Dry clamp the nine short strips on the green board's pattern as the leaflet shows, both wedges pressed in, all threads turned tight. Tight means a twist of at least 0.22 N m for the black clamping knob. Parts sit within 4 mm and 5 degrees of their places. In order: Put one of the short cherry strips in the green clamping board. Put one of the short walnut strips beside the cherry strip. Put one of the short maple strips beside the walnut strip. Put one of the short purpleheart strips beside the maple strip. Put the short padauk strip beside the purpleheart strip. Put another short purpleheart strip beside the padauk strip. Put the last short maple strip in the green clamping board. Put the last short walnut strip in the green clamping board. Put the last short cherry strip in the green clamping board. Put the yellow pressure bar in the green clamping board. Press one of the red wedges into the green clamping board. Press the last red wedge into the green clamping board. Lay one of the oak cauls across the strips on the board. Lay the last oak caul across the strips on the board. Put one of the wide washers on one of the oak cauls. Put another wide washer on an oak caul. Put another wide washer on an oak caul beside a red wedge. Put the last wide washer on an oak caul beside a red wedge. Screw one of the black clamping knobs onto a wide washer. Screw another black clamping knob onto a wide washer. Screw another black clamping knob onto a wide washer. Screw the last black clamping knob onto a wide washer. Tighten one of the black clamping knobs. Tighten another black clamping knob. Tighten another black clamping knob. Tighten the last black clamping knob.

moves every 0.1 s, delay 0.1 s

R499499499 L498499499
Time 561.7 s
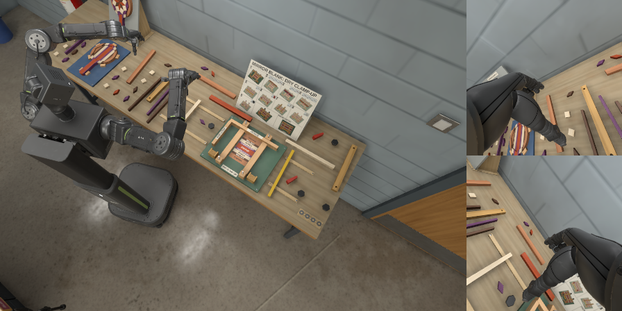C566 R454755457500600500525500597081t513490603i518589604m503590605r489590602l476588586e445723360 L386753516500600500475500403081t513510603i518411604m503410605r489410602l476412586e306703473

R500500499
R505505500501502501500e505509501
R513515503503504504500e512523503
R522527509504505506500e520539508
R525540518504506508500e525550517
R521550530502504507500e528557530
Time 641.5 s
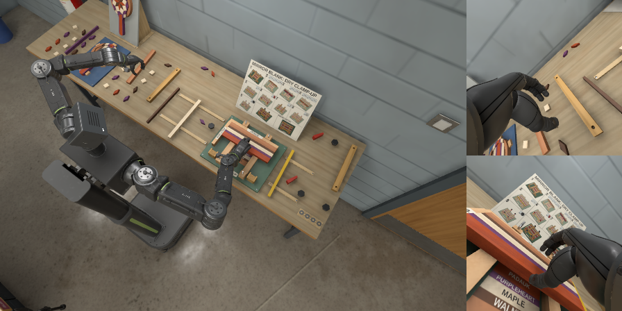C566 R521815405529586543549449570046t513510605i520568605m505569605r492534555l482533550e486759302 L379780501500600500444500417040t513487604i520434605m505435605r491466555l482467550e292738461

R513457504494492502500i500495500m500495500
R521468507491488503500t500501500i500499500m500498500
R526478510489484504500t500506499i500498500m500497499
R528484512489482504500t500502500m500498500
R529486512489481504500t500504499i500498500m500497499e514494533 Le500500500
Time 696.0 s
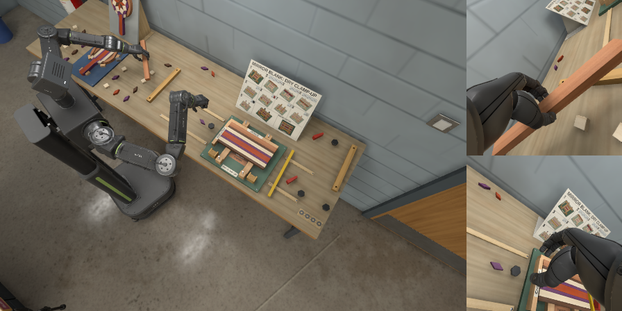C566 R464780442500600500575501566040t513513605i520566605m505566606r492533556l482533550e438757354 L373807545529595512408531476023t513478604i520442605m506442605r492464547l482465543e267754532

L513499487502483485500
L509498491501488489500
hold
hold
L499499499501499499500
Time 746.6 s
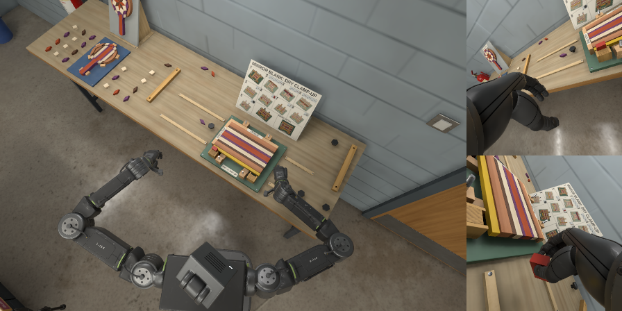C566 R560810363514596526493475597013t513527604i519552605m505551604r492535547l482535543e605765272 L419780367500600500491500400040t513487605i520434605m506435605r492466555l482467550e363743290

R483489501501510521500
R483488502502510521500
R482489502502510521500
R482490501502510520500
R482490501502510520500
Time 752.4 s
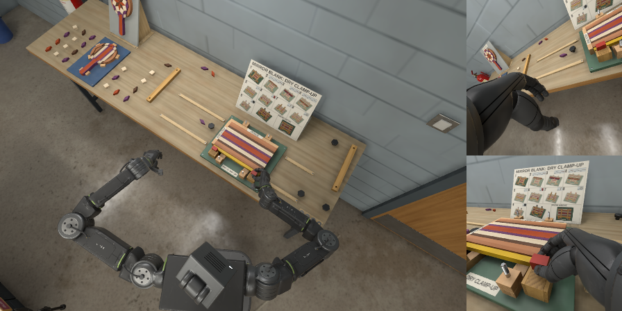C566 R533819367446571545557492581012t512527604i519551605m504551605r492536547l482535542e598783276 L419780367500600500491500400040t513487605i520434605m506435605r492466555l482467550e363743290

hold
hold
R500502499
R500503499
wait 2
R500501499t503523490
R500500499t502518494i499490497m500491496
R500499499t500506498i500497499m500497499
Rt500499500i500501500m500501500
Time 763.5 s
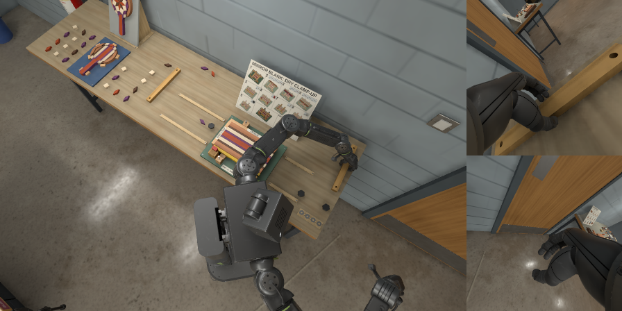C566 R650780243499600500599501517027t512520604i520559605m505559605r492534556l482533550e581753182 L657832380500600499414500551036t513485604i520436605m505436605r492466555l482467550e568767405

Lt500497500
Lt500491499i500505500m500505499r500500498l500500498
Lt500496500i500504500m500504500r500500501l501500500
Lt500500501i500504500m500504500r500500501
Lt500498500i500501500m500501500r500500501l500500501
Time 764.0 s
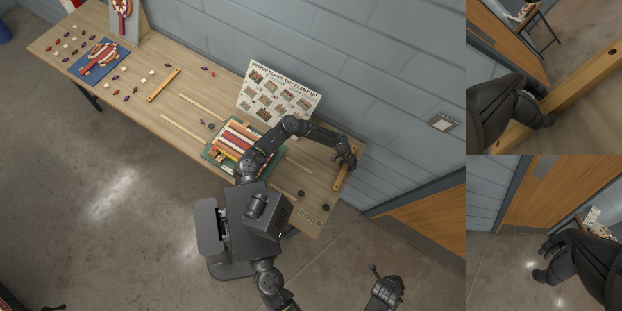C566 R650780243499600500599501517027t512520604i520559605m505559605r492534556l482533550e581753182 L657833380500600499414500551028t513480604i520440605m505440605r492466555l482467549e568767405

Lt501488497i500504499m500504498r500500498l500500499
Lt502480494i499507498m499507497l500500498
Lt502480494i499508498m499508497r500500497
Lt502480494i499510498m499510497l501500498
Lm500510497r500500498l501500498
Lr500500498
Lr500500498l500500498
hold
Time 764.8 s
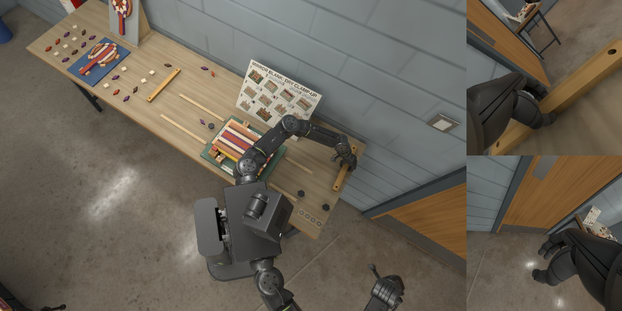C566 R650780243499600500599501517027t512520604i520559605m505559605r492534556l482533550e581753182 L657833380500600499414500551025t513479604i520441605m505441605r492466551l483467546e568767405

L499497499r500500498l500500498
L498483498500501500500
L495468495500503500500
L489458487500507500500r500499499l500499499
L483457477500511500500
L476463469500515500500
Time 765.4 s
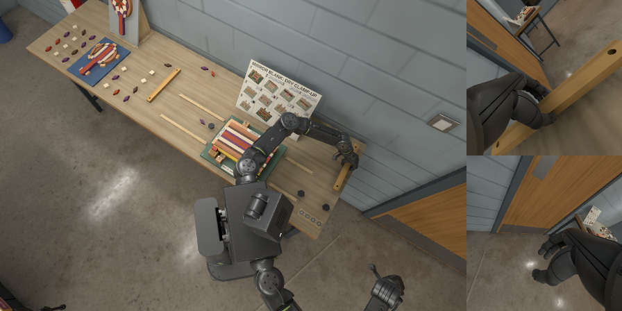C566 R650780243499600500599501517027t512520604i520559605m505559605r492534556l482533550e581753182 L656825378500600500416500554025t513479604i520441605m505441605r492466549l482467544e566764407

L472470463500518500500
L470475459499520501500t501480494r499499499l500499499e496490504
L469477458499521501500e498491502
L468478458499521501500e499493501
L468478457499521500500e502494499
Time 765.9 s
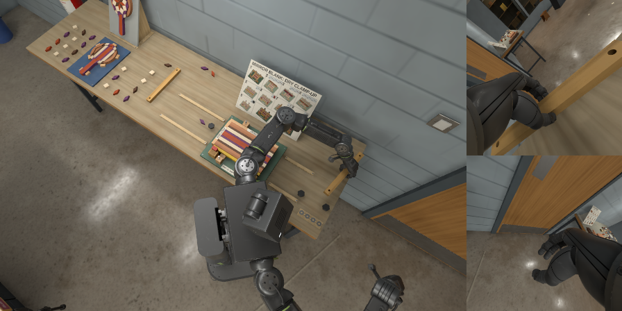C566 R650780243499600500599501517027t512520604i520559605m505559605r492534556l482533550e581753182 L645812363500600500432500573025t513479604i520441605m505441605r491465548l482465543e563758411

L468479458499521500500e504492498
L470480460499520501500e506493496
L479485472500515501500
L488492485
hold
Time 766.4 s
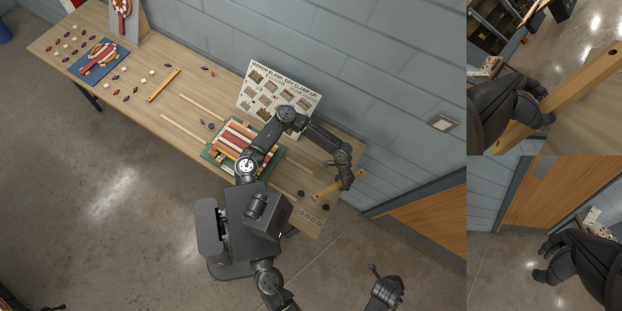C566 R650780243499600500599501517027t512520604i520559605m505559605r492534556l482533550e581754182 L633804346500600499456501590025t513479604i520441605m505441605r491465547l482465543e563755410

hold
L499499500499500500500
hold
B495503505
B487509515
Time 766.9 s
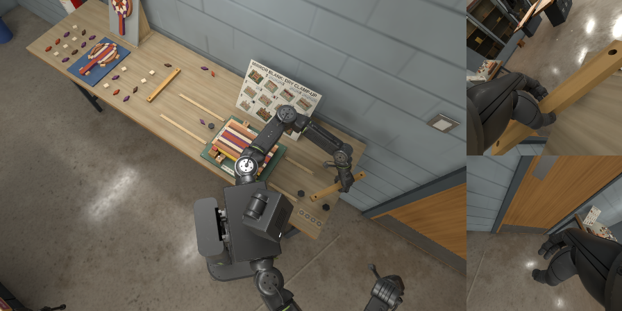C566 R650780243499600500599501517027t512520604i520559605m505559605r492534556l482533550e580753182 L632803345499600499458501591025t513478604i520441605m505441605r491465547l482465543e562755411

B477515526
L494497504 B468520536
B460524545
B453528552
B448531558
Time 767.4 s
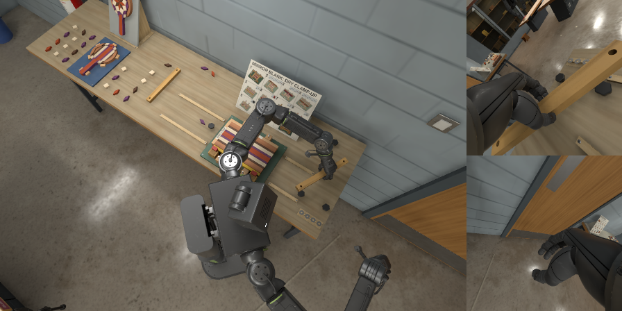C566 R638780268499600500596501529027t512520604i520559605m505559605r492534556l482533550e575753201 L607803367500600499447501585025t513478604i520441605m505441605r491465547l482465543e525755425

B444533562
B443534564
B442535565
B444534563
B447531559
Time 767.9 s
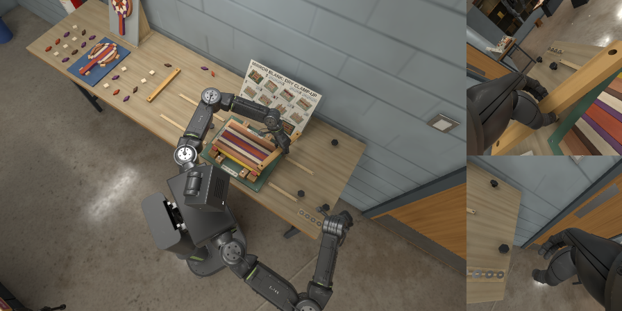C566 R610780306499600500588501548027t512520604i520559605m505559605r492534556l482533550e565753224 L559803396500600499430501572025t513478604i520441605m505441605r491465547l482465543e473755434

B452528553
B459525546
B467521537
B476515528
B485510517
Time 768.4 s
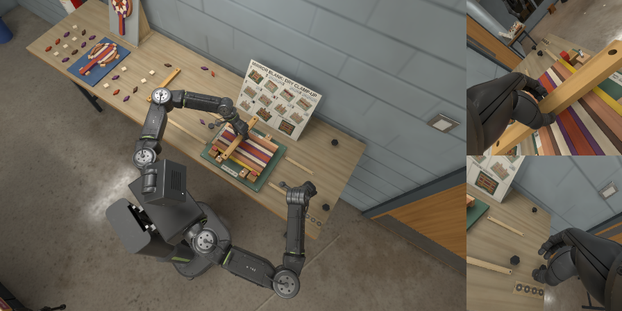C566 R579780333500600499577501564027t512520604i520559605m505559605r492534556l482533550e550754245 L512803412500600499418501557025t513479604i520441605m505441605r491465547l482465543e421755434

B494504507
hold
hold
hold
hold
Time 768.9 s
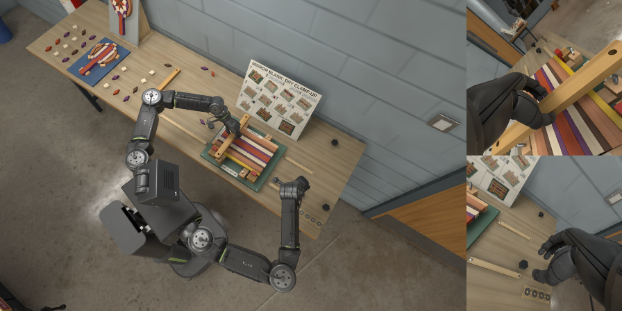C566 R575781337499600499575501566027t512520604i520559605m505559605r492534556l482533550e548754248 L506804414500600499416501555025t513478604i520441605m505441605r491465547l482465543e413755433

hold
hold
hold
L500501500t503480494r500499499
L500509503500501500500
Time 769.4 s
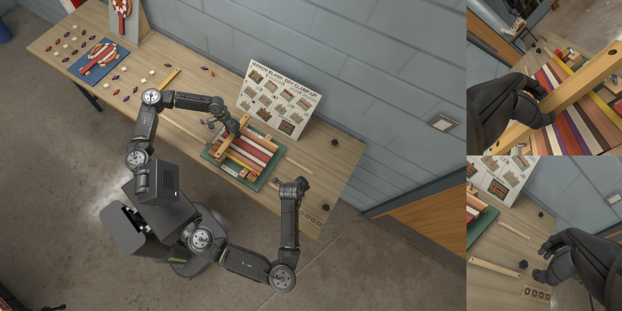C566 R574780337500600500575501566027t512520604i520559605m505559605r492534556l482533550e548754248 L505803414500600499416501555025t513478604i520441605m505441605r491465547l482465543e413755433

L500517506500502500500
L500518506
L499513503
L499506501501500500500
hold
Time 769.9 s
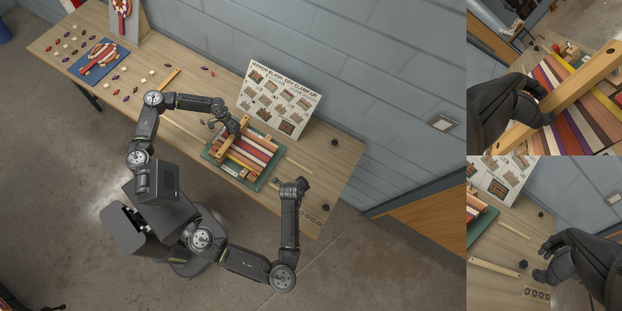C566 R574780337499600499575501566027t512520604i520559605m505559605r492534556l482533550e548754248 L505809416500600498417501556025t514478604i520441605m505441605r491464547l482465543e414758433

hold
hold
hold
L499500499500501500500t501481494
L499501499500503500500
L498504499
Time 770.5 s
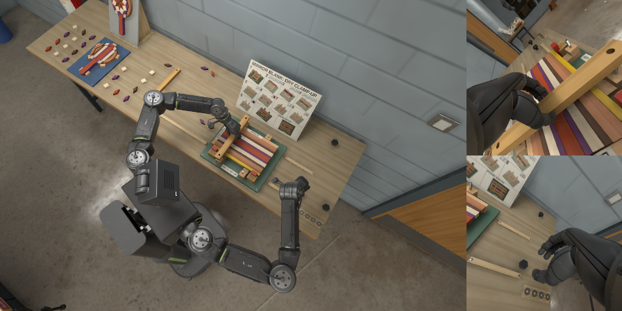C566 R574780337499600500575501566027t512520604i520559605m505559605r492534556l482533550e548754248 L505810416500600499417500556025t514478604i520441605m505441605r491464547l482465543e414758433

L498506499
L499505499
hold
L499500499
hold
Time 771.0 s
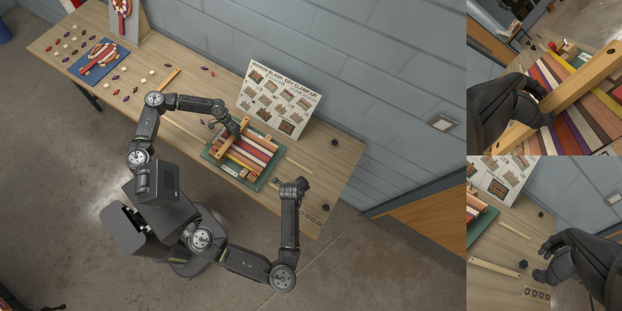C566 R574780337499600500575501566027t512520604i520559605m505559605r492534556l482533550e548754248 L505812416500600499419500558025t513478604i520441605m505441605r491464547l482465543e414760433

hold
L499504500
L499510500
L499514499
L498514499
L498511500
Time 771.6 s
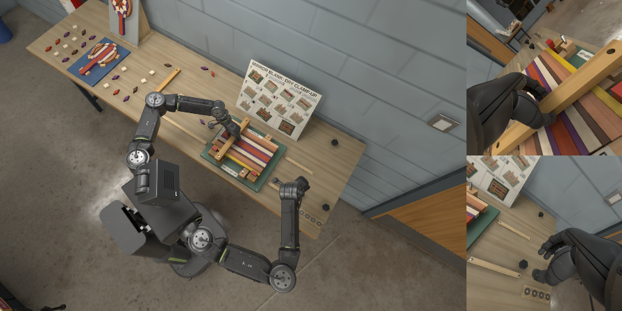C566 R574780337499600500575501566027t512520604i520559605m505559605r492534556l482533550e548754248 L505816416500600499419500558025t513478604i520441605m505441605r491464547l482465543e414761433

L498508500t500485496i499507498m500507498
L499504500t500495499i500503500m500502500
Lt500501500i500499500m500499500
Lt500501500i500499500m500499500
Lt500501500i500498500m500498500
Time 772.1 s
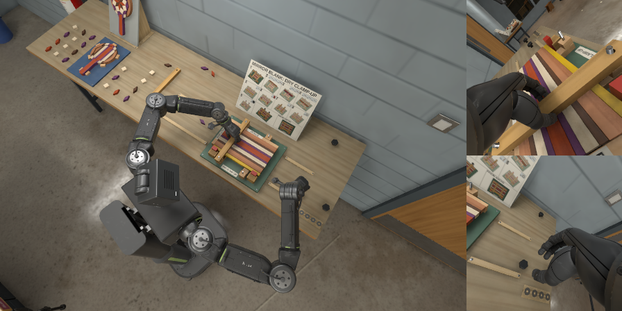C566 R574780337499600500575501566027t512520604i520559605m505559605r492534556l482533550e548754248 L505819416500600499419500558028t513481604i520439605m505440605r491464547l482465543e414763433

Lt500502500i500498500m500498500
Lt500505500i500496500m500496500r500501501l500500501
Li500497500m500497500
Lt499503500r500500504l500501503
Lr500501503l501502505
Lr500501506
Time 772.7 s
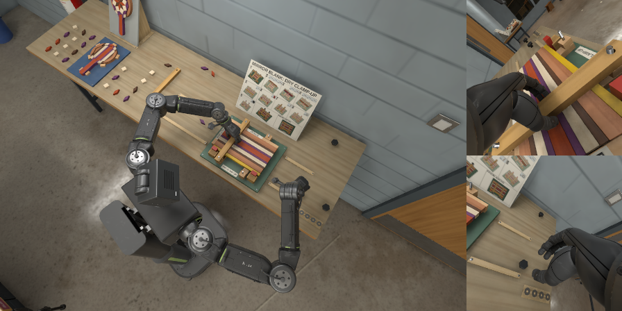C566 R574780337499600500575501566027t512520604i520559605m505559605r492534556l482533550e548754248 L505819416500600499419500558037t513485604i520436605m506436605r491465549l482466545e415763433

Ll500500503
Lr500500504l500500501
Ll500500501
Lr500500501
Ll500500501
L499498499t500502500i500498500m500498500
L499487499
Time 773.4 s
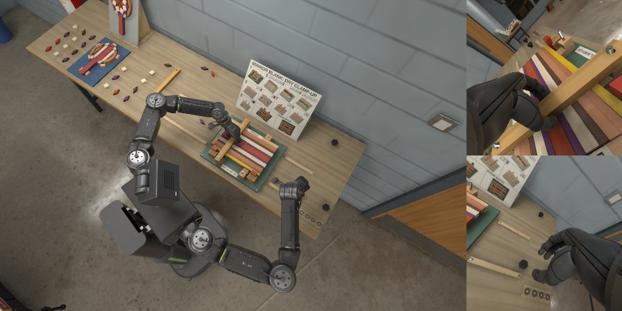C566 R574780337499600500575501566027t512520604i520559605m505559605r492534556l482533550e548754248 L505818416500600499419500558038t513486604i520435605m506435605r492466555l482467549e415763433

L498476501t500503500i500498500m500498500e500488501
L494469508500502500500t500505500i500495500m500495500e496487501
L489471517500505500500e492489501
L481480531500509500500e490495501
L474490543500513500500e491499501
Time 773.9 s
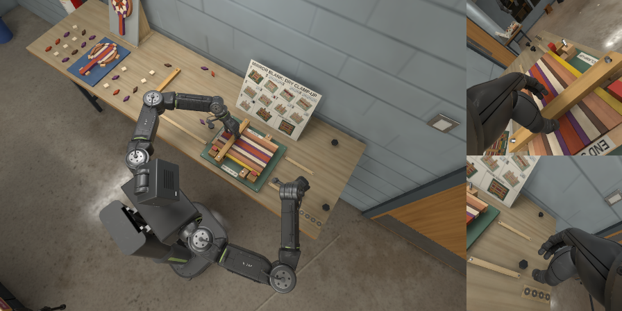C566 R574780337500600500575501566027t512520604i520559605m505559605r492534556l482533550e548753248 L503809419500600499421500561048t512491604i520430605m506430605r492466555l482467550e413759433

L470497549500515500500
L471498549500515500500
L479499534501511500500
L489499517
hold
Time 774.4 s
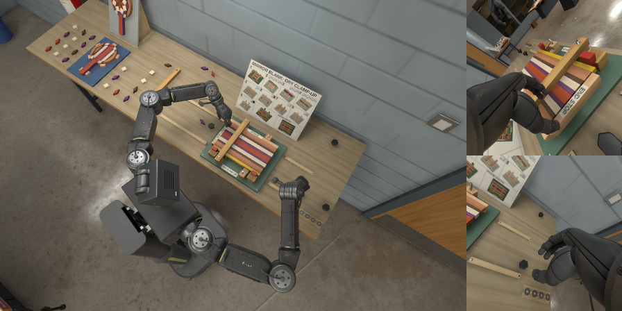C566 R574780337500600500575501566027t512520604i520559605m505559605r492534556l482533550e548754248 L492807438500600500434501575050t512492604i520429605m506429605r492466555l482467550e409759433

hold
hold
hold
hold
B500502501
B501509503
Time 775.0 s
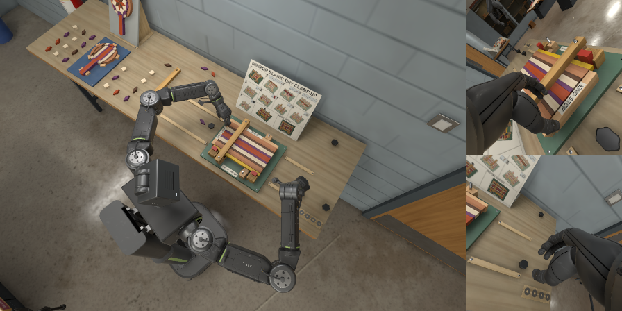C566 R574780337499600500575501566027t512520604i520559605m505559605r492534556l482533550e548754248 L492807439500600500434500576050t512492604i520429605m506429605r492466555l482467550e409759433

B503519507
B504529510
B505538514
B505546517
B506553520
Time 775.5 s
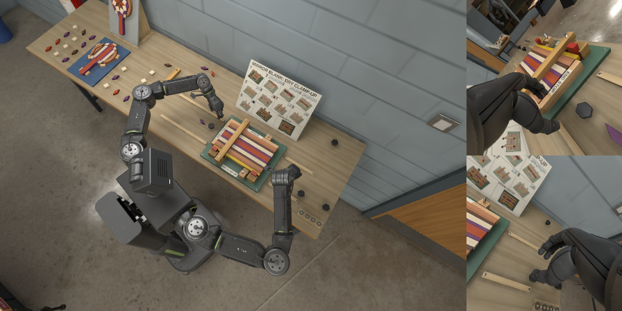C566 R563780358499600500572501569027t512520604i520559605m505559605r492534556l482533550e540754268 L477807455500600500431500573050t512492604i520429605m506429605r492466555l482467550e394759446

B507559521
B508563523
B507566524
B507568525
B508568525
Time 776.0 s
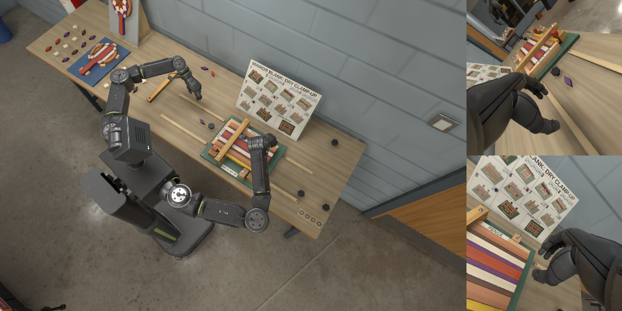C566 R541780392499600499567501575027t512520604i520559605m505559605r492534556l482533550e527754297 L448807483500600500426500567050t512492604i520429605m506429605r492466555l482467550e369759466

B508566524
B507562522
B507557521
L500499497500500500500 B506551519
B505544516
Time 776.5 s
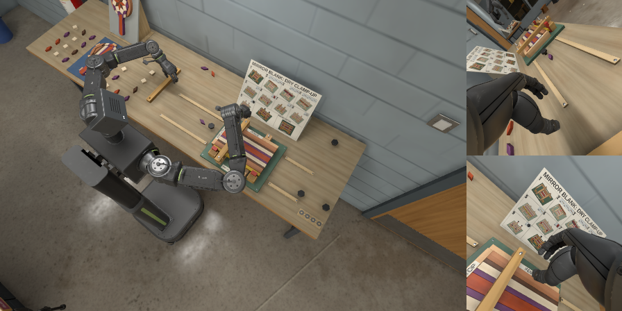C566 R513780429500600499560501580027t512520604i520559605m505559605r492534556l482533550e507754333 L412807512500600500420500561050t512492604i520429605m506429605r492466555l482467550e335759488

B504536513
B504527510
B502517506
hold
hold
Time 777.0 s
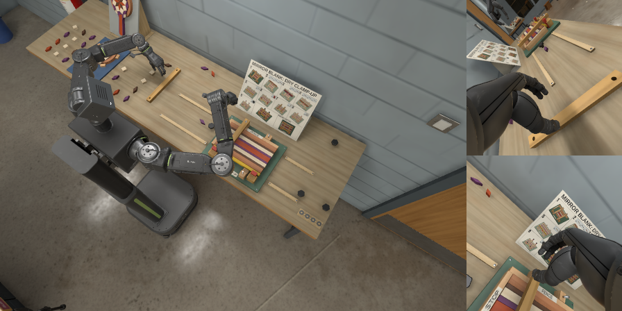C566 R500780445500600499557501582027t512520604i520559605m505559605r492534556l482533550e496754351 L395808524500600500418500557050t512492604i520429605m506429605r492466555l482467550e317759498

hold
L500499499
hold
hold
hold
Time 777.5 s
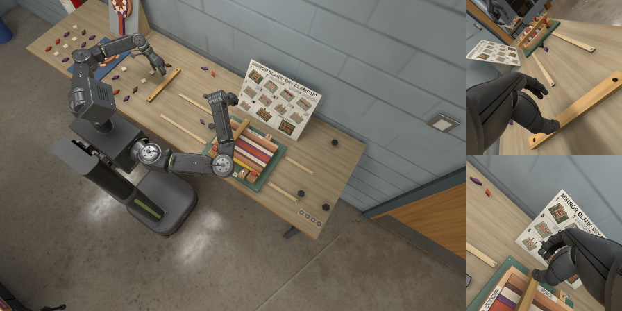C566 R500780444500600499557501582027t512520604i520559605m505559605r492534556l482533550e496754352 L396807523500600500418500558050t512492604i520429605m506429605r492466555l482467550e317759498

hold
hold
L501512497
L501525495
L502535493
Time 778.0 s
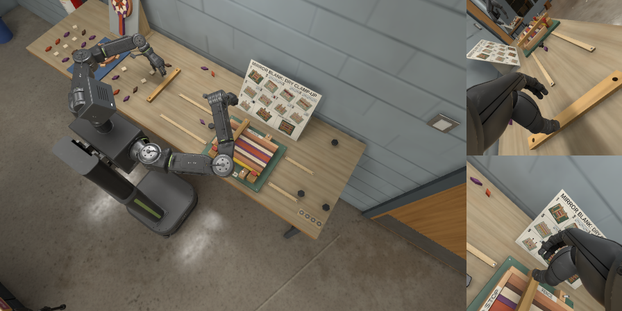C566 R500780444500600499557501582027t512520604i520559605m505559605r492534556l482533550e496754352 L397811522500600500418500558050t512492604i520429605m506429605r492466555l482467550e317761498

L502535492500499500500
L501525494
hold
hold
hold
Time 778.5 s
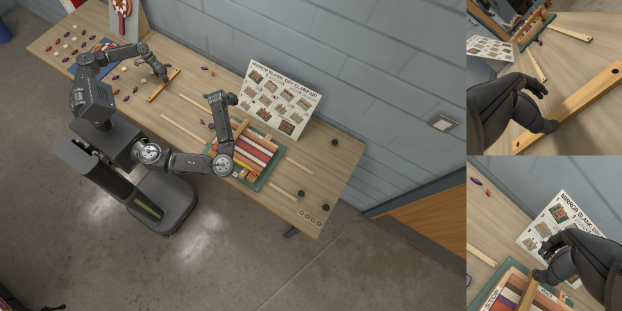C566 R500780444500600499557501582027t512520604i520559605m505559605r492534556l482533550e496754352 L397821520500600500418500557050t512492604i520429605m506429605r492466555l482467550e318765498

hold
L500510500
L500521500t500496500i500503500m500503500
L499528500t500494500i500505500m500505500
L499527500501500500500m500505500e507509500
L499522499t500496500i500505500m500505500
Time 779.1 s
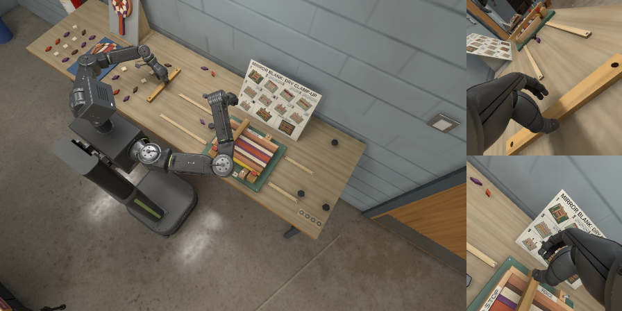C566 R500780444500600499557501582027t512520604i520559605m505559605r492534556l482533550e496754352 L397828521500600500418500557042t512487604i520433605m506433605r492466555l482467550e319769497

L499516499t501500500i500501500m500501500
L499509499t500494499i500503499m500503499r500500499l501500500
L499504499t500499500i500503500m500502500r500501500
Lt500497500m500502500r500501500
Lt501491499i500505500m500505499r500500498l500500498
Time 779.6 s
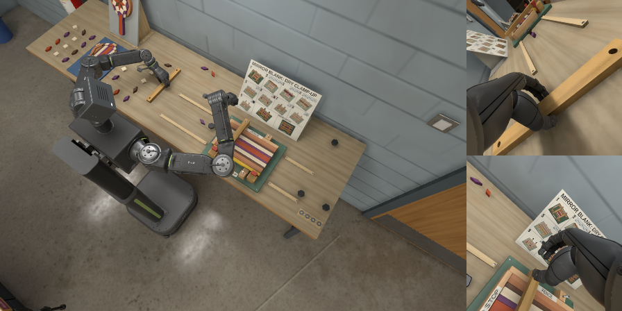C566 R500780444500600499557501582027t512520604i520559605m505559605r492534556l482533550e496754352 L397833521500600501418500557033t513483604i520438605m506437605r492467555l482467550e320770497

Lt500496500i500504500m500504500r500499500l500500501
Lt500502500i500505500m500504500
Lt500497500i500502500m500501500r500500501l500500501
Lt501487497i499505498m500504498r500500498l500500498
Lt502478494i499507498m499506498
